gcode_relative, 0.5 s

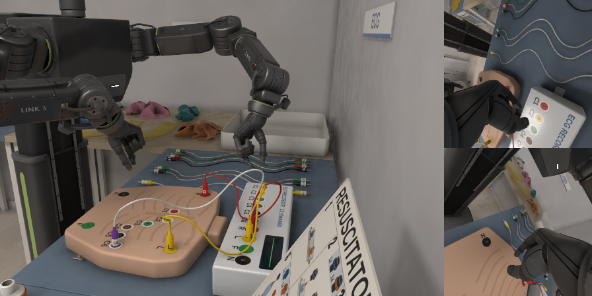R 325 -126 140, 26 12 -96, -41 91 1, 10, tips 13 24 105, 13 55 105, 5 37 62, -9 34 55, -18 33 50. L 567 48 128, 42 -33 -85, 90 4 44, 10, tips 13 -23 104, 13 -55 105, 6 -36 63, -9 -34 55, -18 -33 50. Base. Camera 884 -740 431, -44 85 -30, 89 46 0

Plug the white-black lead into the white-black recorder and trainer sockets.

T1 G91 G1 X-42.4 Y125.6 Z-12.3 A-8.9 B19.9 C-2.1 S9.6
T2 G91 G1 X6.5 Y93.4 Z-13.0 A24.7 B-2.3 C-22.2 S9.8
